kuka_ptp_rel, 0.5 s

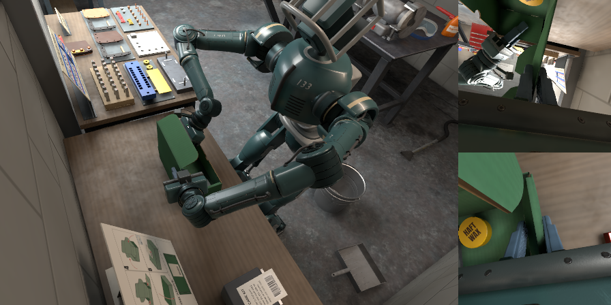R joints 89 32 -108 118 -139 77 -81, 482 -99 823, 61 -3 -79, -3 -100 1, 25. L joints 111 24 -147 68 -153 -66 65, 548 74 936, -12 -90 -42, 99 -13 -2, 9. Torso joints 311. Base. Camera 740 542 1647, -40 -50 -77, -86 49 13

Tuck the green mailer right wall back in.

R: PTP_REL {A1 1.90, A2 -6.29, A3 -3.30, A4 -2.99, A5 0.39, A6 9.41, A7 -3.04}
R: GRIP(12.1)
L: GRIP(0.0)
